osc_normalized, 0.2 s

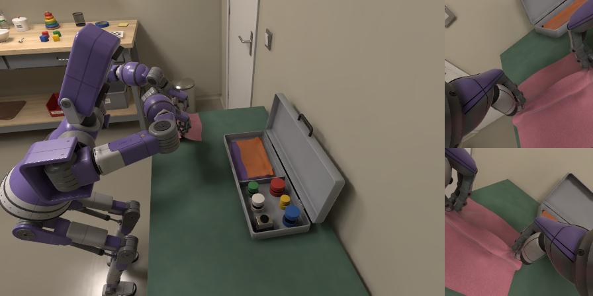R 447 212 846, 0 0 -100, 100 0 0, 0, tips 15 40 123, 24 53 125, 6 55 124, -10 43 56. L 455 382 849, 0 0 -100, -100 0 0, 0, tips 16 -41 123, 23 -52 126, 6 -52 124, -10 -43 56. Base. Camera 456 -856 1613, 13 76 -64, 99 -17 0

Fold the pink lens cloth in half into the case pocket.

[-0.001, 0.000, 0.007, 0.000, 0.000, 0.000, 1.00, 0.000, 0.000, 0.000, 0.000, 0.000, 0.000, 0.000, 0.000, 0.000, 0.000, 0.000, 0.000, 0.000, 0.000, 0.012, 0.000, 0.000, 0.000, 1.00, 0.000, 0.000, 0.000, 0.000, 0.000, 0.000, 0.000, 0.000, 0.000, 0.000, 0.000, 0.000, 0.000, 0.000, 0.000]
